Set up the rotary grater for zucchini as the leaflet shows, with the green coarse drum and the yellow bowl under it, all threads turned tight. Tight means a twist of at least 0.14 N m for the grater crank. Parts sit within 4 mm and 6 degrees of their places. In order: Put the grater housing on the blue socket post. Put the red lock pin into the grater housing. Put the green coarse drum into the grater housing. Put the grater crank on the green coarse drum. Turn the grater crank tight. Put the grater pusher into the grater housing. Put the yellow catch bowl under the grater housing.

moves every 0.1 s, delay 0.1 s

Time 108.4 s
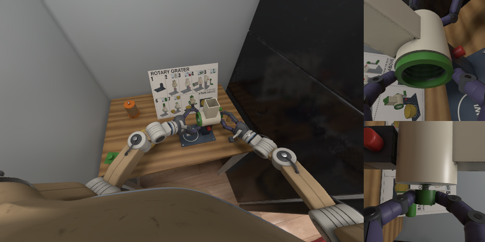C555 R551623347440510579498401510019t500483645i500519646e599598238 L519622341577536553515571431072t500544646i500456647e437605255

hold
hold
hold
R498497500490500498500
R498495500479500496500
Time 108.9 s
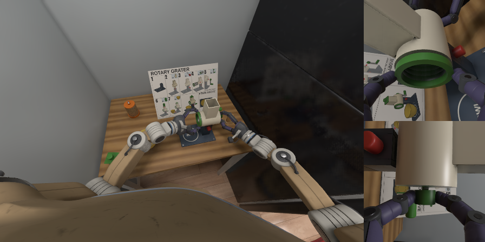C555 R550623347440510579498401510019t500483645i500519646e599598237 L519622341577536553515571431072t500544646i500456647e437605254

R498495500474500494500
R498495500474500494500
R498495500474500494500
R498495500474499494500
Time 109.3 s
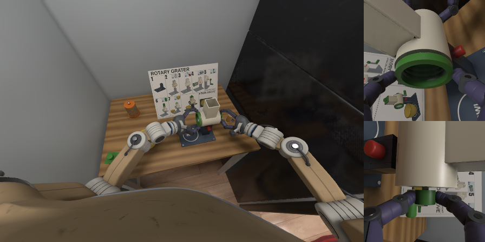C555 R550623347442539571491410543019t500483645i500519646e604594243 L519622341577536553515571431072t500544646i500456647e437605255

R498495501473499494500
R498496501475500495500
R499496500484500496500
R499497499
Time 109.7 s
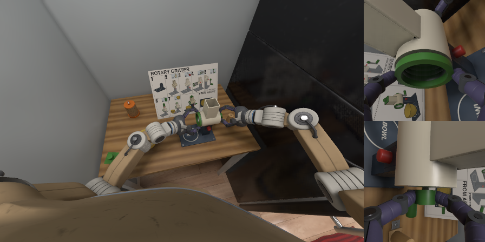C555 R550622347447568550485434574019t500483645i500519646e604582263 L519622341577536553515571431072t500544646i500456647e437605254

hold
hold
Rt500519492i500470486
Rt500508498i500481494
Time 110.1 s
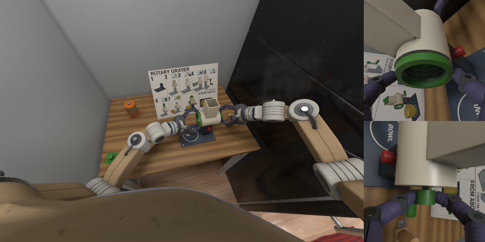C555 R550622347447570547484437576020t500483645i500519646e604582263 L519622341577536553515571431072t500544646i500456647e437605254

Rt500476505i500519505
Rt500438496i500556499
Rt500423483i500579485
Ri500566479
Rt500471482
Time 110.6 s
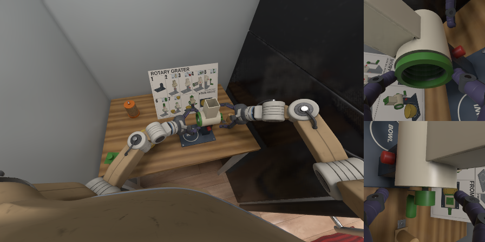C555 R550622347447570547484437576119t500428645i500564649e604582264 L519622341577536553515571431072t500544646i500456647e437605254

Rt500489491i500515489
hold
hold
hold
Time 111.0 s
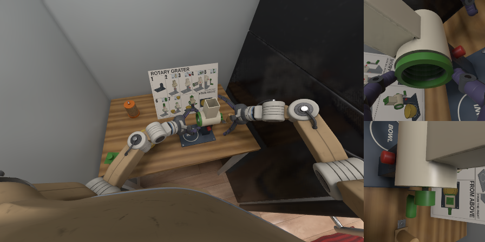C555 R550622347447570547484437576126t500401629i500601630e604582264 L519622341577536553515571431072t500544646i500456647e437605254

R509488502501511506500
R519478506501522512500
R525474507502527515500
R525473508503528517500
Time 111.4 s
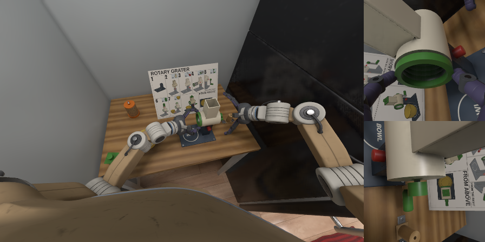C555 R555617349450564558506436576126t500399626i500601629e606585257 L519622341577536553515571431072t500544646i500456647e437605254

R525473508504527519500
R525473508505526521500
R525473508505525522500
R525472508506523523500
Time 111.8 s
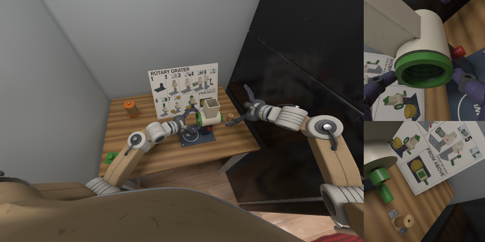C555 R565607353460550576546439565126t500399626i500601629e606590249 L519622341577536553515571431072t500544646i500456647e437605254

R524473508507522523500
R520477512507519521500
R508485529505512513500
R495497547
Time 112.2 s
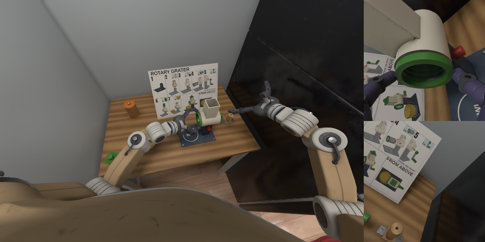C555 R576596358472532591581456540126t500399626i500601629e601595243 L519622341577536553515571431072t500544646i500456647e437605255

R488517552
R488536545
R492550527
R496557510
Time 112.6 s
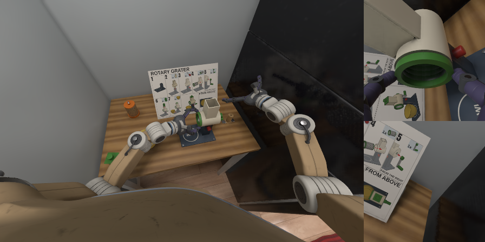C555 R574603378474529592584459536126t500399626i500601629e592592257 L519622341577536553515571431072t500544646i500456647e437605254

R499559490
R503555473
R507542456
R510528445
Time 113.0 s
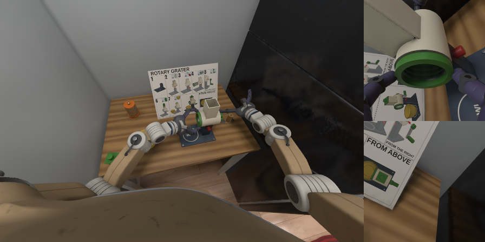C555 R574626376475529592584459536126t500399626i500601629e588595255 L519622341577536553515571431072t500544646i500456647e437605254

R511507441
R510489442
R509469448e520501446
R506453460t500499499
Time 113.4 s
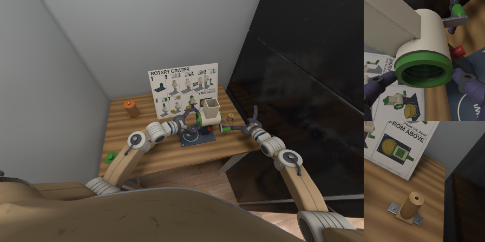C555 R579632352475530592584459536126t500399627i500601629e592602232 L519622341577536553515571431072t500544646i500456647e437605255

R502443478
R499437495
R495441515
R492447531t500498499
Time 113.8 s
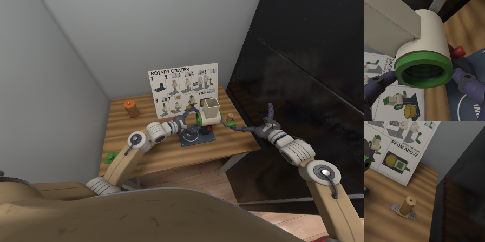C555 R581610342475530592584459536126t500399627i500601629e601599222 L519622341577536553515571431072t500544646i500456647e437605255

R490460546
R488475555
R487496557
R486515555
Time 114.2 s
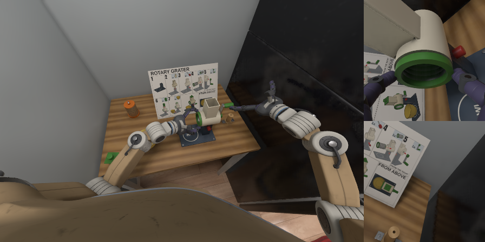C555 R577593360475529592584459536126t500397626i500601629e602595243 L519622341577536553515571431072t500544646i500456647e437605255

R489534544t500501500
R492548532
R496558514t500501500
R499560496
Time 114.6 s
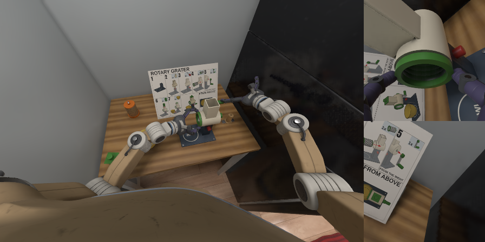C555 R573609381474529592584459537126t500399627i500601629e591592259 L519622341577536553515571431072t500544646i500456647e437605254

R504556476
R507548460
R510530448e511517454
R511514442
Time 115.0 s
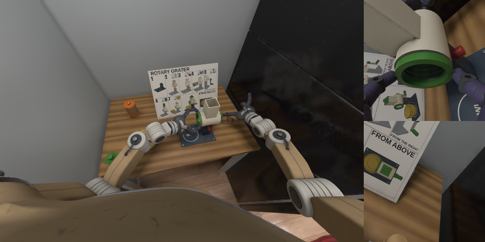C555 R575630372475529592584459536126t500399627i500601629e590596252 L519622341577536553515571431072t500544646i500456647e437605254

R511494440t500499499
R510476443t500498499
R507457456
R505445471
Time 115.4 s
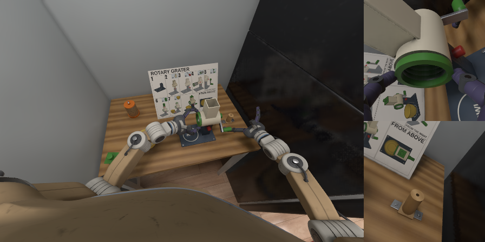C555 R580629348475530592584459536126t500399627i500601629e597600228 L519622341577536553515571431072t500544646i500456647e437605255

R501439491
R497438508
R493443528
R490455542
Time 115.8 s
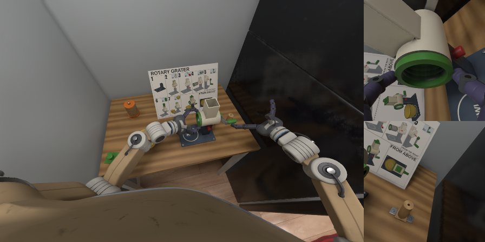C555 R580605343475529592584459536126t500398626i500601629e605597224 L519622341577536553515571431072t500544646i500456647e437605255

R488473552
R487490557
R487510556
R489528548t500501500
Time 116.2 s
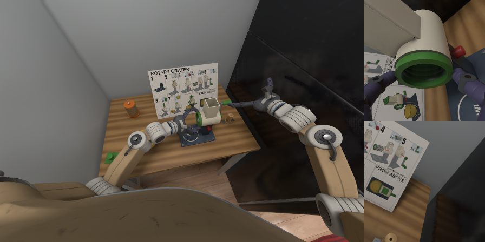C555 R576594365475529592584459536126t500398626i500601629e602593248 L519622341577536553515571431072t500544646i500456647e437605255

R491544535
R494555520
R499560500
R503558482
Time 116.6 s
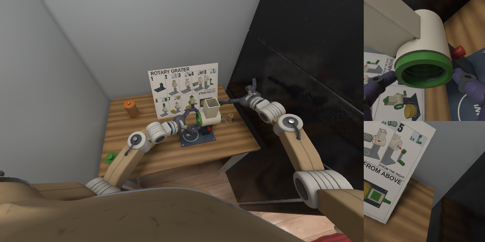C555 R572614381474529592584459537126t500399627i500601629e592591259 L519622341577536553515571431072t500544646i500456647e437605254

R507550463e502514473
R509538450e509517458
R511517443e514516447
R512501440t500499499e518511441
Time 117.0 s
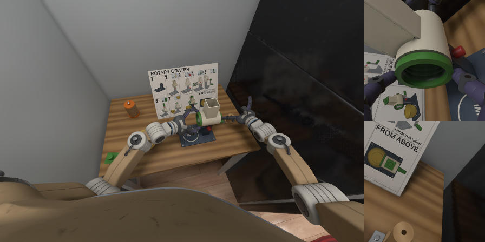C555 R575632368475529592584459536126t500399627i500601629e593597248 L519622341577536553515571431072t500544646i500456647e437605254

R511480443t500498499
R509462452
R505448468
R502440484
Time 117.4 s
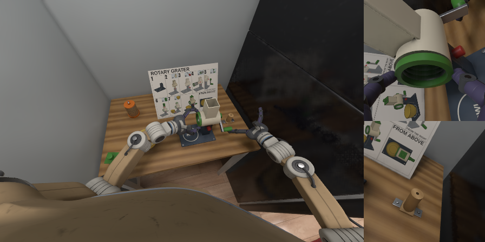C555 R580623343475530592584459536126t500398626i500601629e604597222 L519622341577536553515571431072t500544646i500456647e437605255

R498439504
R494442522
R491451539
R489467549
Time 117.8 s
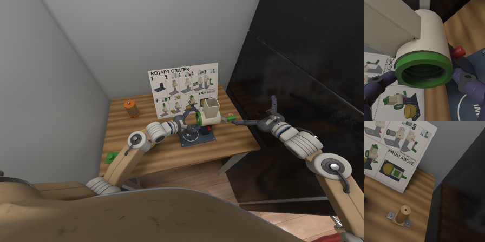C555 R580601346475529592584459536126t500398626i500601629e609594228 L519622341577536553515571431072t500544646i500456647e437605255

R487486555
R487504558
R488524552t500501500
R490538540
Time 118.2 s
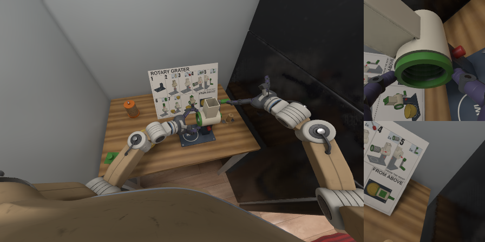C555 R575595369474529592584459536126t500398626i500601629e603591251 L519622341577536553515571431072t500544646i500456647e437605254

R493543523
R497542507
R500534497
R500526493e497502497
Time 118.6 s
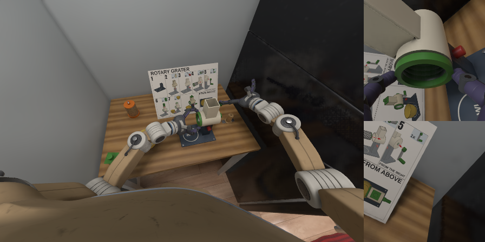C555 R573611380474529592584459536126t500399627i500601629e594590259 L519622341577536553515571431072t500544646i500456647e437605254

R501519492t500498499
R501515492
R500512493
R500508494
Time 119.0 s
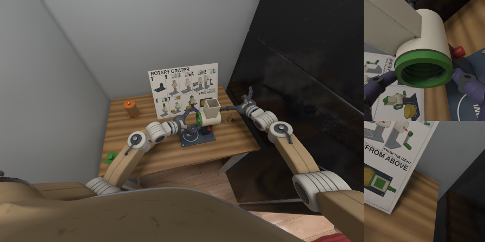C555 R573620378475529592584459536126t500399627i500601629e594592258 L519622341577536553515570430071t500544646i500456647e437605255

Rt500498498
R501502497
hold
hold
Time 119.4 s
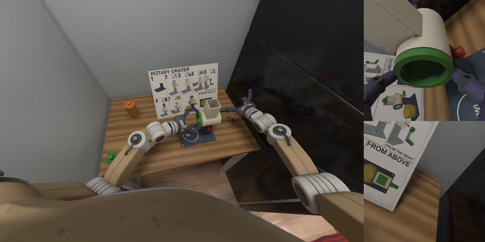C555 R573622377475529592584460536126t500399627i500601629e593592257 L519623341577536553515570430071t500543646i500456647e437605255

L499498499502500501500t500490499i500517498
R500500498501500499500t500497498 Lt500497500i500506500
R500496499 L499498499502500500500t500501500i500499500
R499490500501499498500 Lt500503500i500497500
R499482502t500498498 Lt500505500i500495500
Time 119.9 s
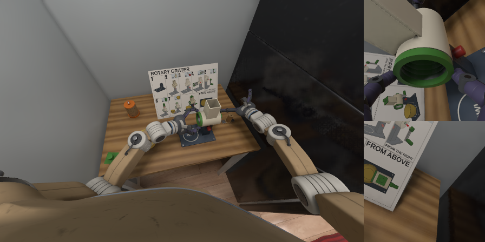C555 R573622378475529592585460535126t500398626i500601629e593592257 L519622341577536553515571431074t500545646i500454647e437605254

R500476500t500501500 L498499498t500509500i500492500
R502468492 L494499498t500507500i500494500
R504462481 L489499497t500504500i500497499
R507457473 L483498495
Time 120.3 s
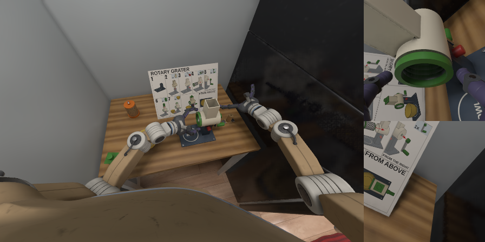C555 R574613377475529592584459536126t500399626i500601629e596592255 L518622341576536553515571431088t500553646i500448647e436605254

R508455468 L481499495t500499500i500501500
R508455467e526493482 L487499497
R505456468500500500500 L494499499
R493458474502503501500
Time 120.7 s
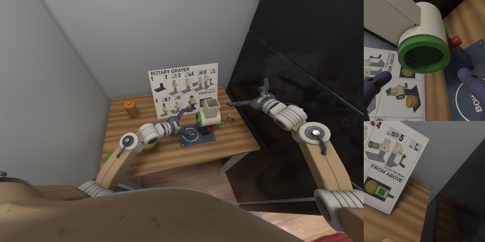C555 R578592363475529593584459535126t500399626i500601629e608590245 L512622339576536554515571431088t500552646i500448647e432606252

R479463483504506502500
R470472492504507503500
R470482499504506502500
R481490501503504501500
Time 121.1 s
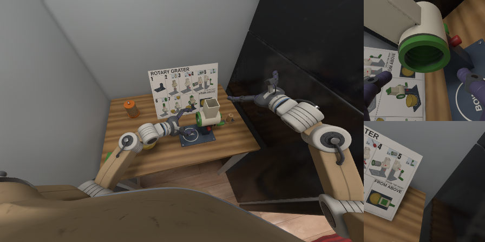C555 R571580357481525595587459528126t500399626i500601629e603593245 L512622340576536554515571431088t500552646i500448647e431606253

R493496499
hold
hold
hold
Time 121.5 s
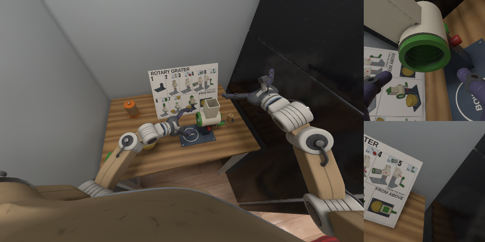C555 R567578358484522596588460524126t500399626i500601629e598596246 L512622339577536553515571431088t500552646i500448647e432606252

B499496510
B497488528
B496480545
L502498498500500500500 B496477555
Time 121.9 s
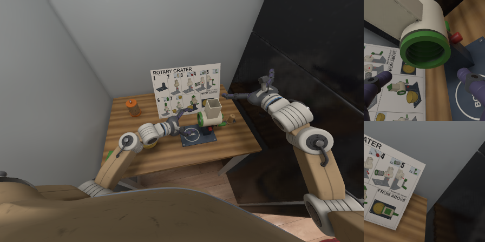C555 R567578357484522596588459524126t500399626i500601629e599596245 L512623339577536553515571431088t500552646i500448647e433606252

B497476557
L500499500 B497479549
B497485536
B499493517
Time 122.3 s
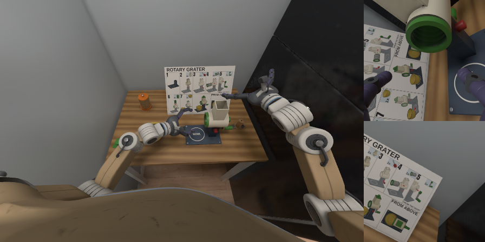C555 R567578358484522596588460524126t500399626i500601629e598596246 L512622340577536553515571431088t500552646i500448647e431606253

R497498499500500500500
R497498500
R499498499
hold
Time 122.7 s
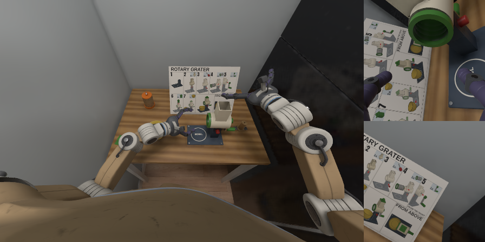C555 R566578358484522596588460524126t500399626i500601629e598596246 L512623340577536553515571431088t500552646i500448647e432606252

hold
hold
hold
R511508500496505503500 L483501494497494498500t500495500i500506500
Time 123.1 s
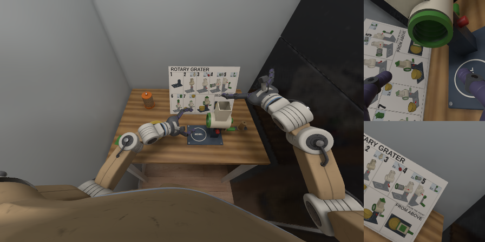C555 R567578358484522596589460524126t500399626i500601629e598596246 L512622339577536553515571431088t500552646i500448647e432606253

R524518502491510507500 L466503488493488495500t500489500i500512500
R531527502489512509500 L452505483490483493500t500489500i500512500
R533531502490511509500 L445507481489479491500t500492500i500512500
R527531500493509508500 L441508479489478490500t500495500i500505500
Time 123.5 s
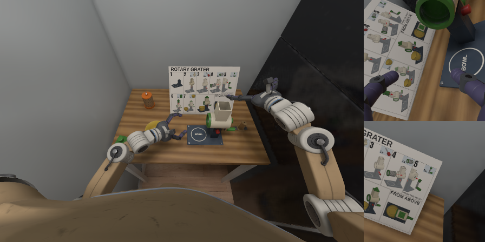C555 R577587359494533594595471516126t500399626i500601629e598596245 L497624335568537563533561428067t500542646i500459647e428606241

R519527497495507506500 L440507478489477489500t500496500i500505500
R510516496497504504500 L440507476490477489500t500496500i500505500
R503504497499502501500 L441507475491477489500t500495500i500504500
R500499499 L441507474492477488500t500498500
